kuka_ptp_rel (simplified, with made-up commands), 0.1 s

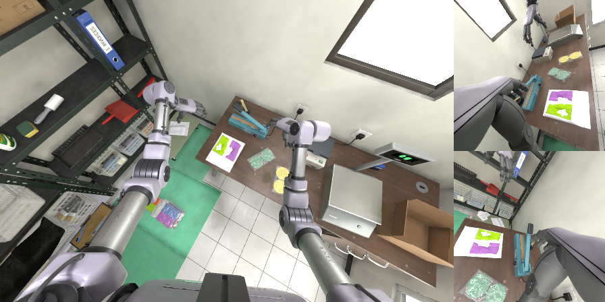R joints 23 2 93 22 -85 -31, 580 -219 1146, 0 0 -100, 82 58 0, 96, tips 15 -22 118, 27 115 118, 5 117 119, -17 117 115, -42 112 96. L joints 46 5 57 39 -90 -68, 640 220 1146, 0 0 -100, -35 94 0, 96, tips 15 22 118, 27 -116 119, 5 -117 119, -17 -116 116, -42 -111 97. Torso joints 734. Base. Camera 216 5 1821, 36 3 -93, 8 -100 0

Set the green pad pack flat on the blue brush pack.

R: PTP_REL {A1 -0.10, A2 0.01, A3 -0.31, A4 0.02, A5 0.38, A6 -0.15}
L: PTP_REL {A1 -0.09, A2 -0.01, A3 -0.22, A4 -0.01, A5 0.26, A6 -0.19}
SET_torso({t1 -8.9})
